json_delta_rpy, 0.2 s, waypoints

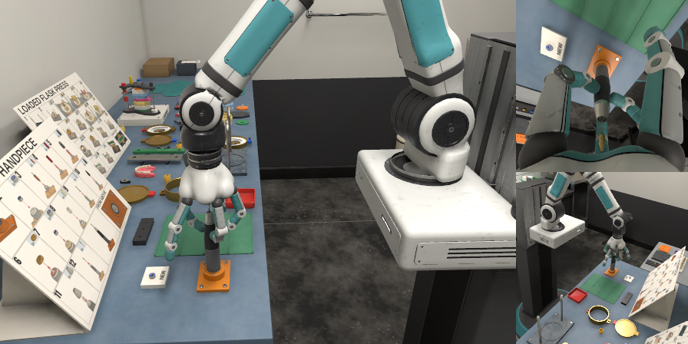R 481 67 109, 0 0 -100, -89 46 0, 23, tips 0 -19 133, 90 -29 145, 12 15 133, -12 16 133, -89 -29 145. Base. Camera 392 720 558, -1 -90 -44, -100 1 -1

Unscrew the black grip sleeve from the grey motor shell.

{"arm": {"position": {"x": -0.3, "y": 0.8, "z": -0.4}, "rotation": {"roll": -0.1, "pitch": 0.1, "yaw": -26.4}, "grip": 0.18, "thumb": {"thumb_x": 0.0, "thumb_y": -4.5, "thumb_z": -1.0}, "index": {"index_x": -0.3, "index_y": 0.0, "index_z": 0.0}, "middle": {"middle_x": 1.4, "middle_y": 3.5, "middle_z": -1.0}, "ring": {"ring_x": -2.5, "ring_y": 3.0, "ring_z": -1.0}, "little": {"little_x": 0.6, "little_y": -0.1, "little_z": 0.0}}, "base": {"forward": 0.0, "left": 0.1, "turn_left": 0.0}}
